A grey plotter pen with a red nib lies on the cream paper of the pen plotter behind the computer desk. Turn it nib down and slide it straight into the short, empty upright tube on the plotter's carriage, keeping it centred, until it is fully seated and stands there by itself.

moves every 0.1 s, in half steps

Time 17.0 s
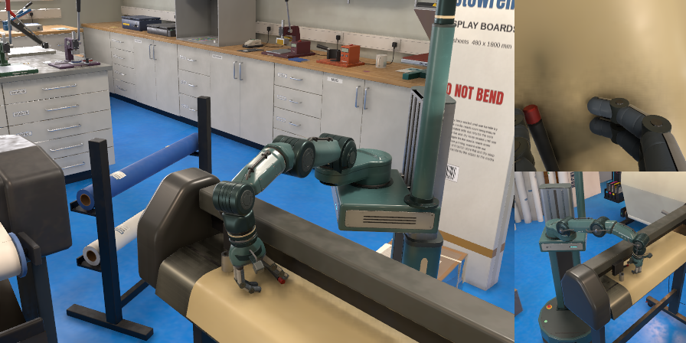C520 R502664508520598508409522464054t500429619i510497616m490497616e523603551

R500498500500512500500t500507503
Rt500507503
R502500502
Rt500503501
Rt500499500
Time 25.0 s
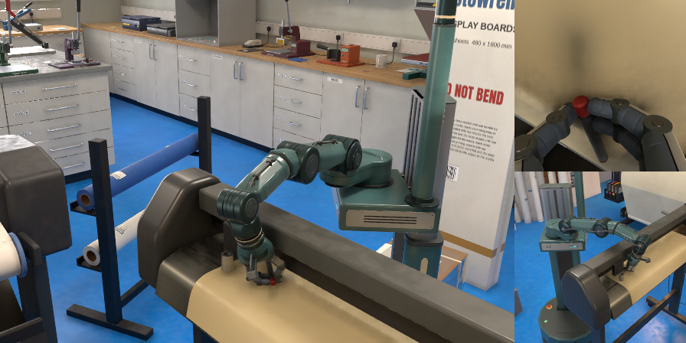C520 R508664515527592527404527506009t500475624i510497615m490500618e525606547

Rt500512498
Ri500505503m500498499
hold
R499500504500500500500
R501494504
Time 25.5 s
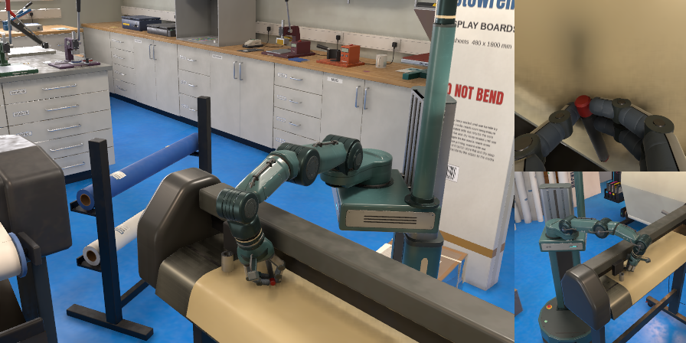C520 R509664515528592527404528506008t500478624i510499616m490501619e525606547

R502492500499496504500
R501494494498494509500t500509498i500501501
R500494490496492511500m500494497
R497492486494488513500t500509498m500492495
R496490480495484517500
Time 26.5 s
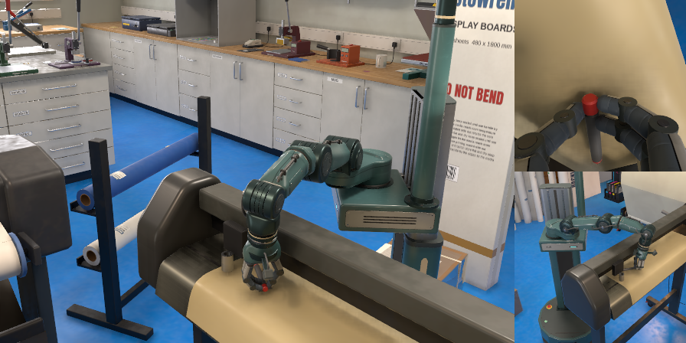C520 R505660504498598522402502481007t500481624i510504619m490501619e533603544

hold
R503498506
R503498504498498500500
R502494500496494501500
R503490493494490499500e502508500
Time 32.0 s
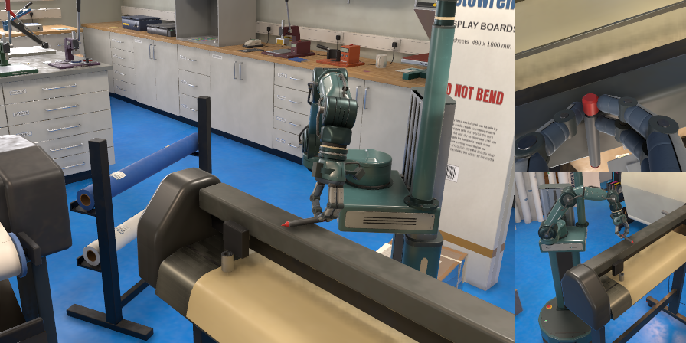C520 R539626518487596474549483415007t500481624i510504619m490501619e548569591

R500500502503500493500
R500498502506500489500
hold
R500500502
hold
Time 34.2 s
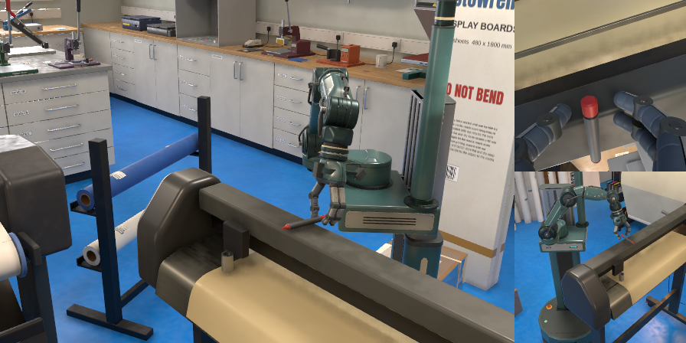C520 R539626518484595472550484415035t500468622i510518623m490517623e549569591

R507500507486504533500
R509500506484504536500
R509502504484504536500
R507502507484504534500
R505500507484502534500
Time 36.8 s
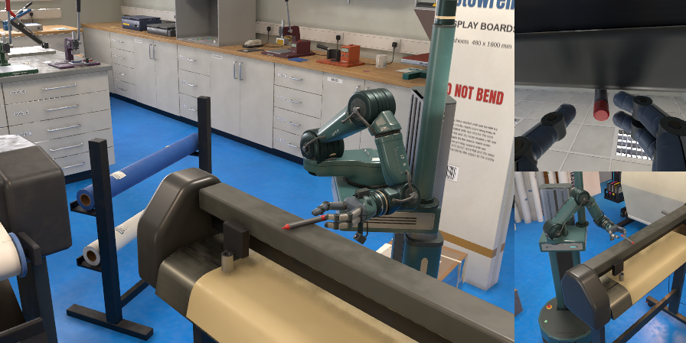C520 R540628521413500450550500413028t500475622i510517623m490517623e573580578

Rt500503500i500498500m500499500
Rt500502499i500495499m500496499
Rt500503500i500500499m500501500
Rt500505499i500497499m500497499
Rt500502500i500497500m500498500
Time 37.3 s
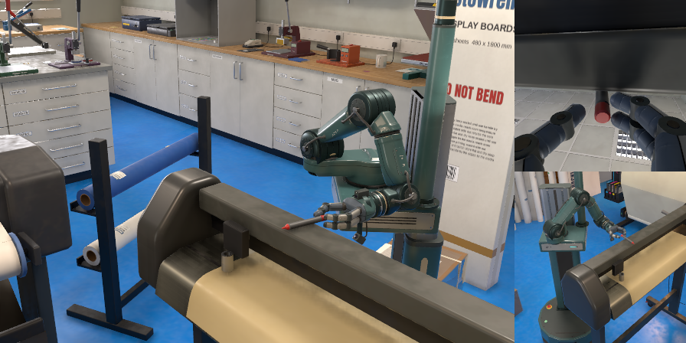C520 R540628521413500450550500413019t500481622i510514623m490515623e573580577

Rt500504501m500496501
Rt500503501i500496501m500497501
Rt500504500i500496500m500496500
Rt500505500i500495500m500494500
Rt500505500i500495500
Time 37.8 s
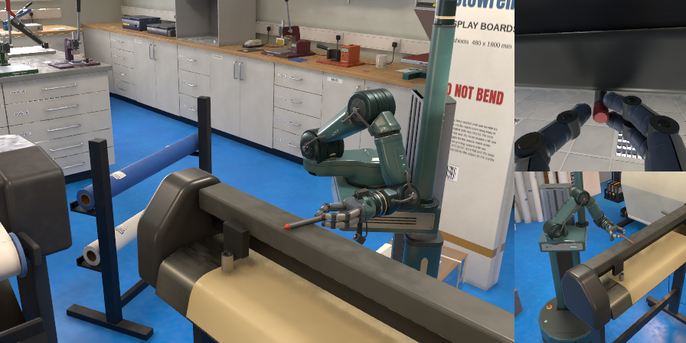C520 R540628521413500450550500413008t500486622i510509623m490509623e573580578

Rt500505500i500495500m500495500
Rt500501500i500495500
Rt500504498i500497498m500496498
Rt500510495i500494496m500492496
Rt500516492i500491495m500488494
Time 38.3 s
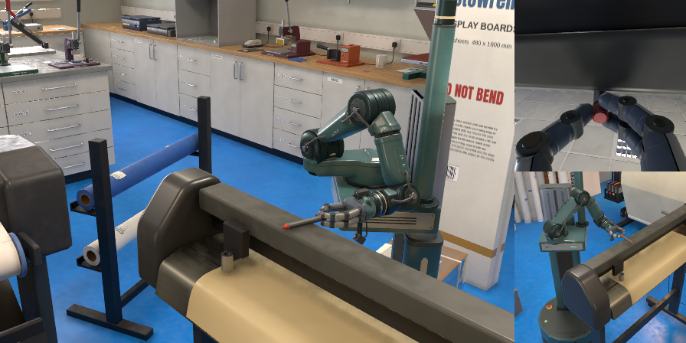C520 R540628521413500450550500413003t500489622i510506622m490506623e573580578

Rt500516492i500490495
Rt500514494
Rt500514494
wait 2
R500492502
R498482502
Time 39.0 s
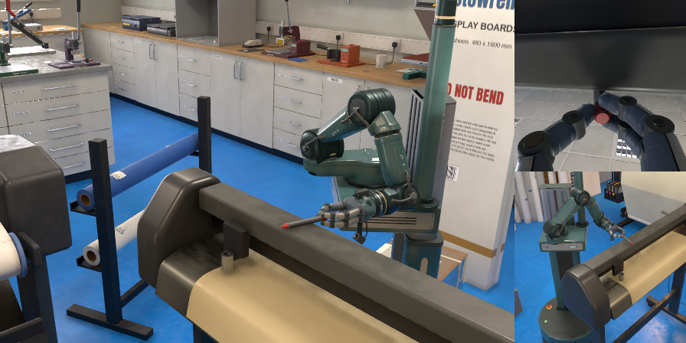C520 R540627521413500450550500413001t500490621i510506622m490506623e573580578

R497476505501500496500
R495474505504500491500
R495474505504500489500
R495478505504500489500
R497488505
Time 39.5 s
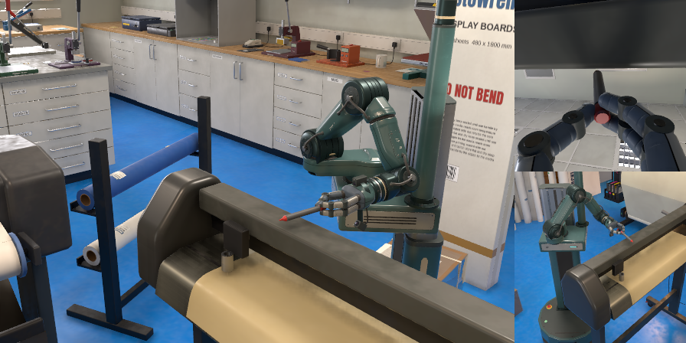C520 R539621522414509450550499413001t500490621i510506622m490506623e569573583

hold
R500498502
R500498502500500500500
hold
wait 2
R484490503503500493500
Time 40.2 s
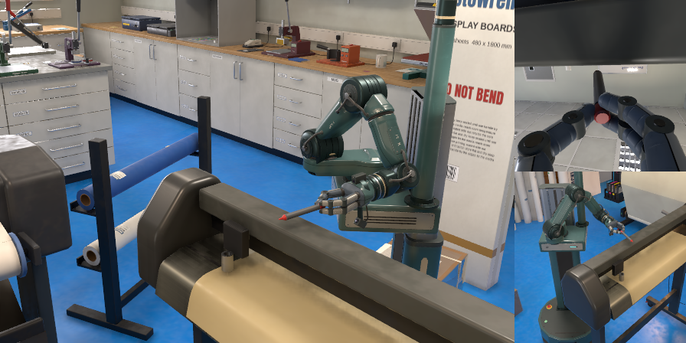C520 R539621522414509450550499413001t500490621i510506622m490506623e569573584

R466480504507500484500
R449474508510500476500
R440476507513502471500
R436480508516502468500
R438484508516500466500
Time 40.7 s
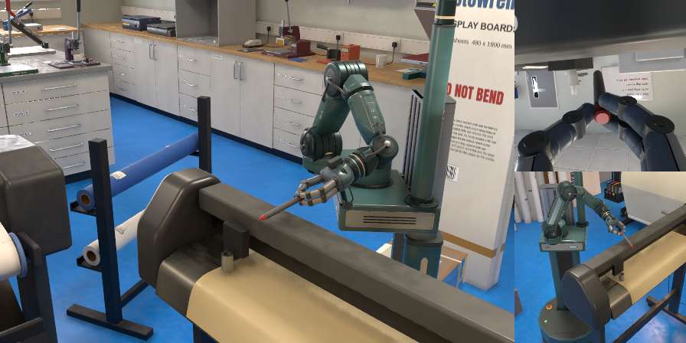C520 R525616523418533454548497412001t500490621i510506622m490506623e557565595

R440490507516500464500
R440494507516500464500
R442496507516500466500
R444498507516502466500
R444500507516502466500
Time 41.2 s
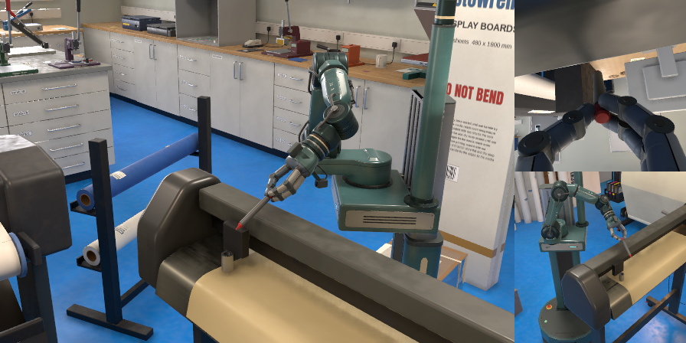C520 R509615524434564462546494411001t500490621i510506622m490506623e549561601

R444500507516500466500
R449502508516500466500
R451504507516500466500
R452506507516500466500
R456508506516500464500
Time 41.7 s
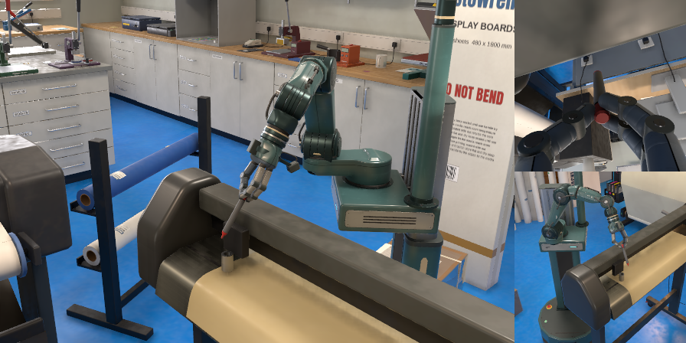C520 R495617526458587473543493410001t500490621i510506622m490506623e540563595

R463510507516500464500
R467510508516500466500
R473510507516500468500
R481510506515500471500
R487508505514500475500
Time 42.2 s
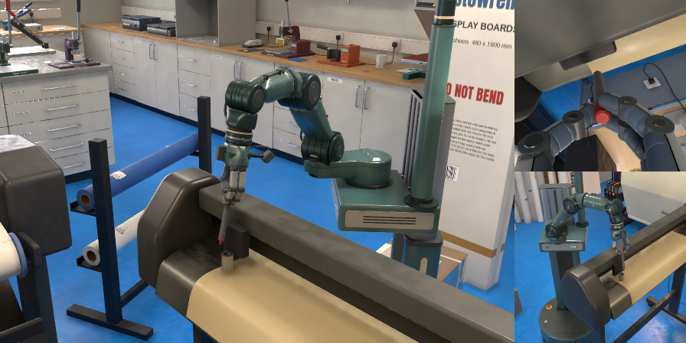C520 R487620527487598487541493409001t500490621i510506622m490506623e528572582

R493506503511502482500
R496506503508502486500
R498504502506500489500
hold
hold
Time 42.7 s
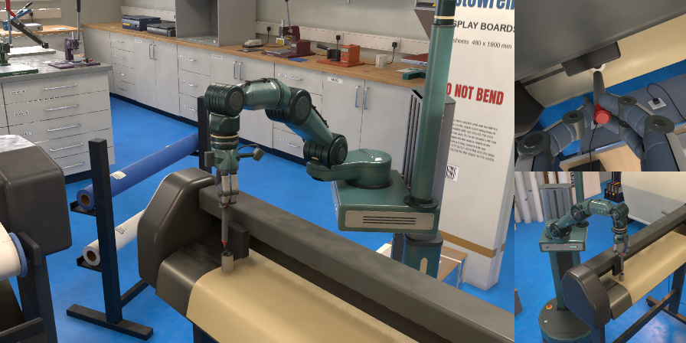C520 R485622527500600494540495408001t500490621i510506622m490506623e522578574

hold
hold
hold
R505500503
hold
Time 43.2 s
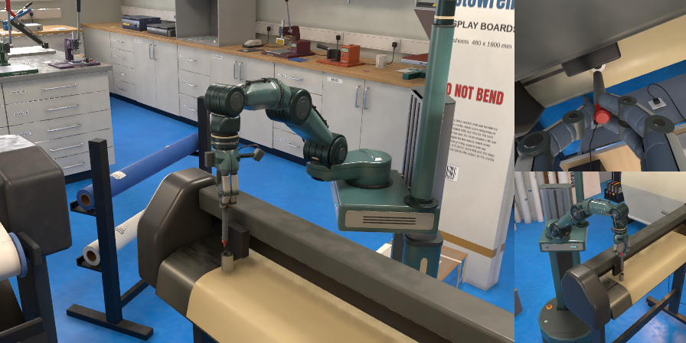C520 R485622527500600494540495408001t500490621i510506622m490506623e522578574

hold
hold
R505506503502500498500
R507516503501500496500
R505520503501500496500
R505520503502500498500
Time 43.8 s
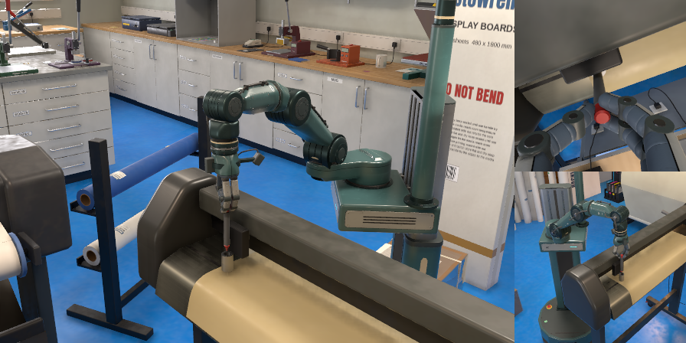C520 R486625528502600495540495408001t500490621i510506622m490506623e522578574

R505516503
R505512503
R502506502
hold
hold
hold
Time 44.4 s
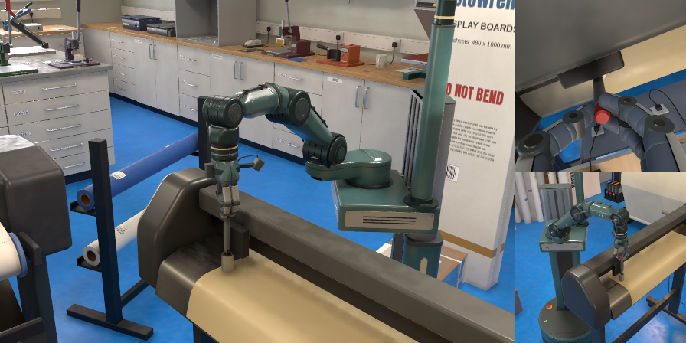C520 R486628527502600496540495408001t500490621i510506622m490506623e522579574

R503502504
R503506504
R503508504
R503508504
R502510502
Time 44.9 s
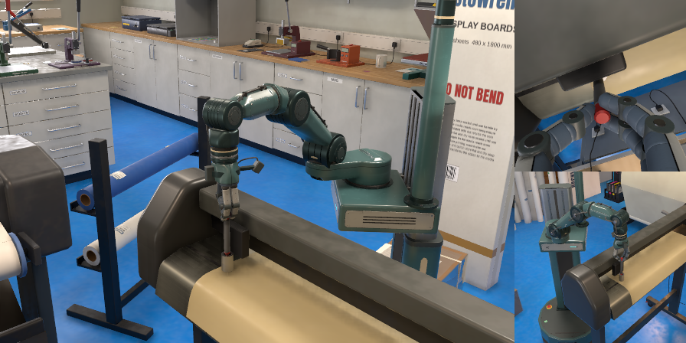C520 R486630528502600495540495408001t500490621i510506622m490506623e521579575

R504510501
R504514501
R502516502
R501516504
R503516504
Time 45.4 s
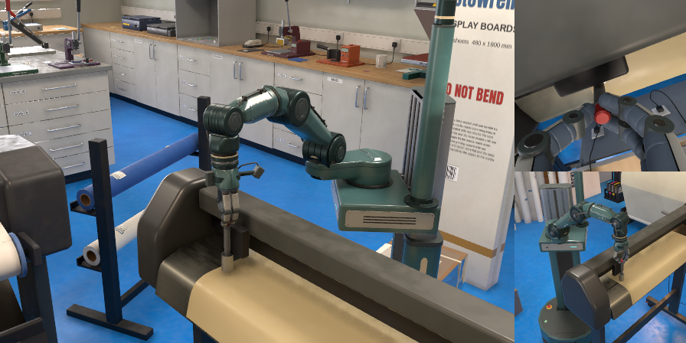C520 R486633528502600495540495408001t500490621i510506622m490506623e521579575

R502516502
R502516502
R505516503
R505514503
R502512502
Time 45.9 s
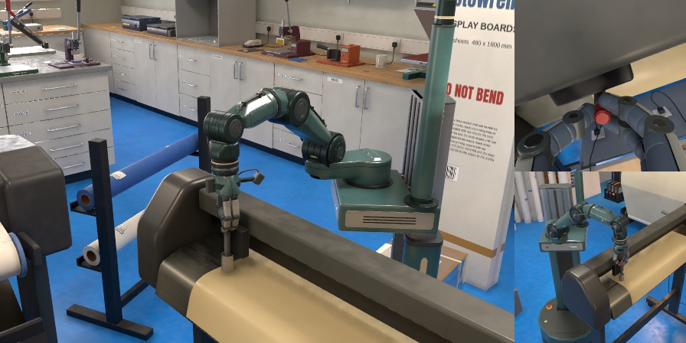C520 R486636528502600495540495408001t500490621i510506622m490506623e521579576

R502510502
R502508502
R503506504
R503504504
hold
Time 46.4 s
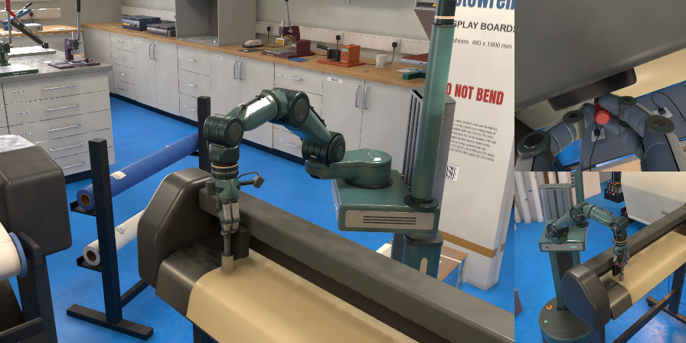C520 R486638528502600495540495408001t500490621i510506622m490506623e521580576

hold
R502504502
R502508502
R502510502
R502510502
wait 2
R500514502
R500516500
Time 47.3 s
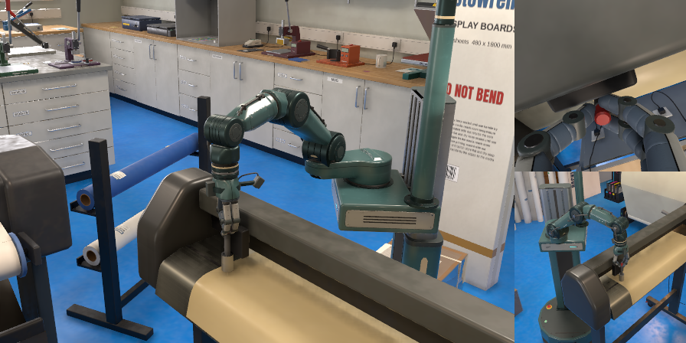C520 R486639528502600495540495408001t500491621i510505622m490506622e521580575

R500516500
R500518500
hold
hold
hold
R500510502
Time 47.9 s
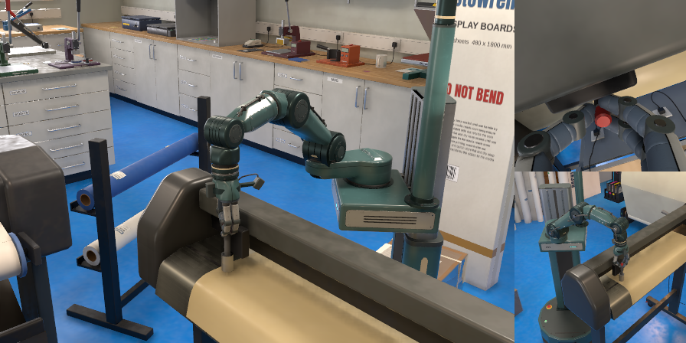C520 R486639527502600495540495408000t500491621i510505622m490506622e521580575

R503504504
R503500504
R503498504
R503498504
hold
hold
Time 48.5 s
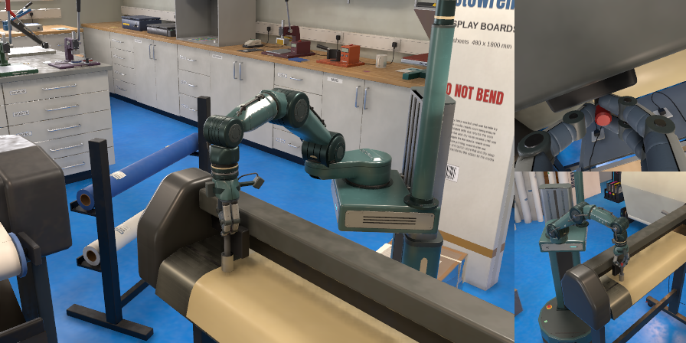C520 R486639527502600495540495408001t500491621i510506622m490506623e521580576

Rt500507497i500495498m500494498
Rt500500499i500499500m500499500
Rt500498500i500501500m500501500
Rt500498500i500503500m500503500
Rt500497500i500504500m500504500
Rt500494500i500509500m500509500
Ri500510500m500510500
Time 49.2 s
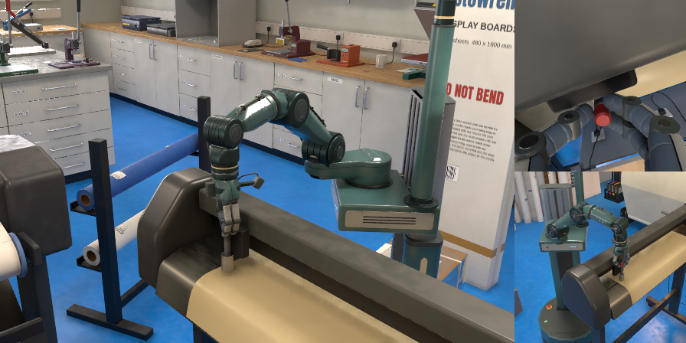C520 R486639527502600496540495408010t500486621i510510622m490511623e521580576

Rt500497501
Ri500504501m500503501
Ri500501501
Rm500499500
Ri500499500
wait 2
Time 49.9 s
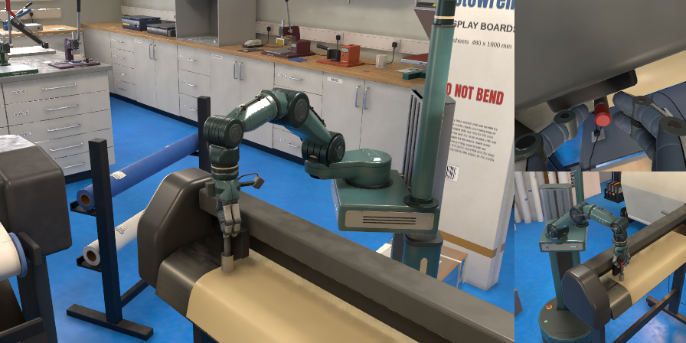C520 R486639527502600496540495408020t500483622i510517623m490517623e521580576

R503480504
R503460504
R505442507496500503500
R511430514493500507500
R517428527485500517500
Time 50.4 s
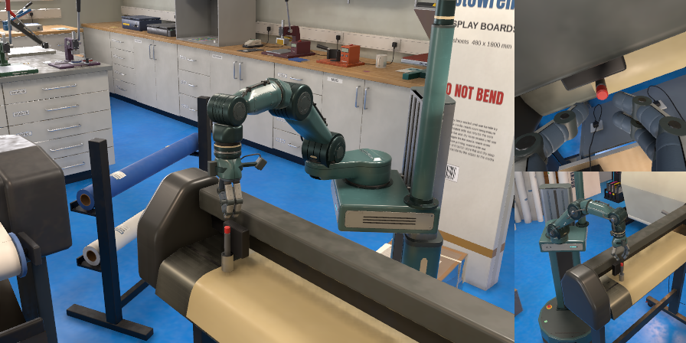C520 R487625529498600492540493409020t500483622i510517623m490517623e523576578

R524438538480500524500
R524452540478500525500
R521464535481500520500
R517476525485500515500
R514482518490500512500
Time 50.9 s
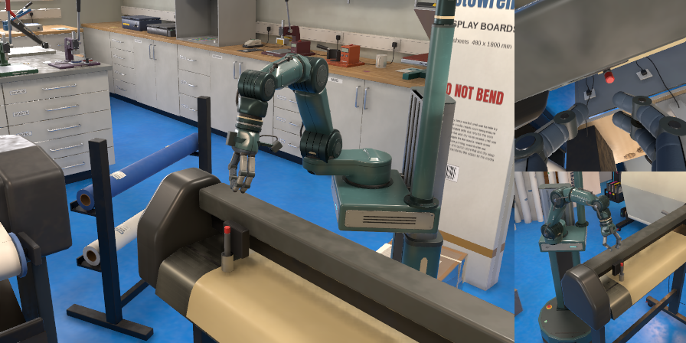C520 R491615537480595475542485410020t500483622i510517623m490517623e535564598

R508490511495500507500
hold
hold
hold
hold
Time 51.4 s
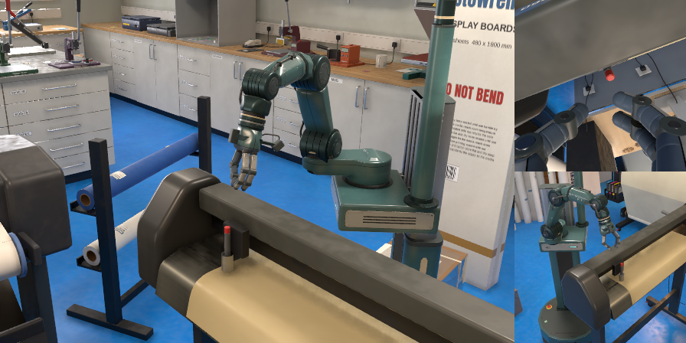C520 R492614538478594474542485411020t500483622i510517623m490517623e536562601

hold
hold
hold
hold
hold
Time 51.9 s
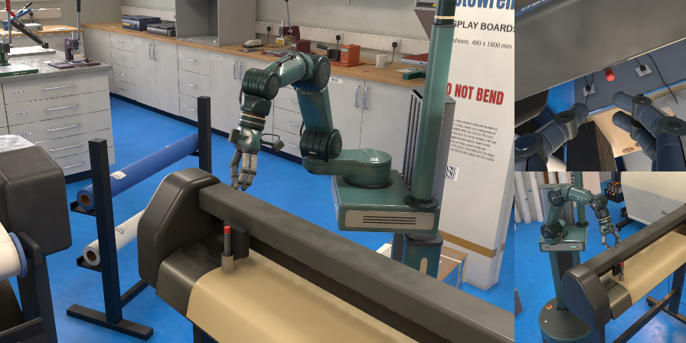C520 R492614538478594474542485411020t500483622i510517623m490517623e536562601

done
